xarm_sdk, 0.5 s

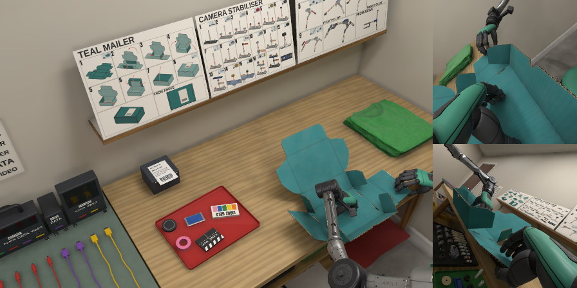R 443 -247 865, 49 50 -72, 44 57 69, 26, tips 15 25 125, 21 67 125, 4 67 126, -12 68 122, -28 69 109. L 488 25 858, 1 1 -100, 4 100 1, 84, tips 15 3 124, 21 -96 126, 4 -97 125, -12 -97 122, -27 -94 107. Base. Camera -29 888 2019, 63 -40 -66, -55 -83 -2
right.set_servo_cartesian([442.9, -246.7, 864.6, 136.0, 3.4, 138.9])
right.set_gripper_position(234)
right.move_thumb(15.0, 25.3, 124.7)
right.move_index(21.1, 66.7, 125.4)
right.move_middle(3.9, 66.8, 125.7)
right.move_ring(-12.3, 67.7, 121.7)
right.move_little(-27.8, 69.0, 109.1)
left.set_servo_cartesian([488.1, 24.7, 857.9, 179.4, 0.5, 177.6])
left.set_gripper_position(747)
left.move_thumb(15.1, 3.0, 124.1)
left.move_index(20.8, -96.2, 125.5)
left.move_middle(4.1, -96.6, 125.2)
left.move_ring(-12.5, -96.6, 122.0)
left.move_little(-27.3, -94.5, 107.2)
base.move(0.0, 0.0, 0.0)

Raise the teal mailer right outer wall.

right.set_servo_cartesian([442.7, -224.6, 931.3, 147.2, 4.0, 156.6])
right.set_gripper_position(224)
right.move_thumb(14.9, 25.8, 124.9)
right.move_index(21.1, 66.2, 124.8)
right.move_middle(3.9, 67.0, 124.9)
right.move_ring(-12.7, 67.7, 121.6)
right.move_little(-27.6, 69.0, 109.1)
left.set_servo_cartesian([487.2, 25.8, 851.7, 178.1, 0.0, 177.6])
left.set_gripper_position(762)
left.move_thumb(15.2, 2.9, 124.9)
left.move_index(20.6, -96.7, 125.8)
left.move_middle(3.2, -100.0, 125.9)
left.move_ring(-12.4, -96.0, 121.9)
left.move_little(-27.9, -96.8, 106.2)
base.move(-0.1, 0.0, 0.0)
